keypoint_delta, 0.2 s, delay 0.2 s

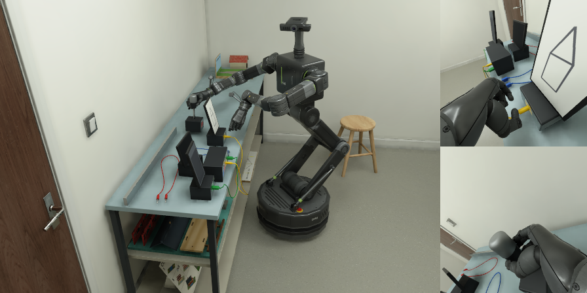R -207 886 2210, -19 27 -94, -98 0 20, 29, tips 14 25 124, 21 69 125, 4 70 125, -13 59 121, -28 85 110. L 15 989 2040, -40 91 11, 26 0 97, 9, tips 17 -30 106, 18 -65 108, 6 -44 74, -10 -40 66, -22 -39 60. Base. Camera 1078, -2 47 88, 100 5 0

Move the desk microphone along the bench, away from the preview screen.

R506514510484500503514500497t510544479i499471489m501483494r501500500l500500500 L500500500502499504500499496t500500500i500500500m500500500r500500500l500500500
